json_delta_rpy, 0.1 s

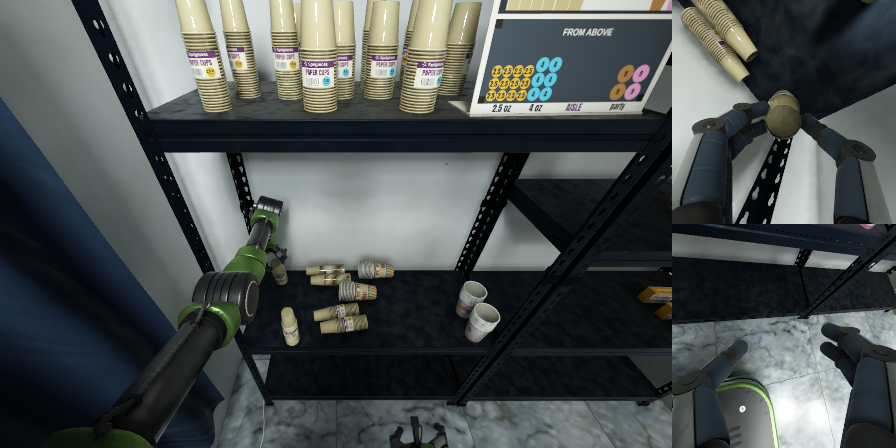R 308 -218 595, 59 -32 -74, -10 -94 32, 81, tips 0 -50 145, 12 48 147, -12 48 147. L 762 222 749, 19 -14 -97, -71 66 -24, 31, tips 0 25 145, 12 -23 146, -12 -23 146. Base. Head 0 38. Camera 119 0 1436, 79 0 -62, 0 -100 0

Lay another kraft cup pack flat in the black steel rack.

{"left": {"position": {"x": -1.6, "y": 1.4, "z": 0.3}, "rotation": {"roll": 0.2, "pitch": 0.5, "yaw": -1.6}, "grip": 0.13}}
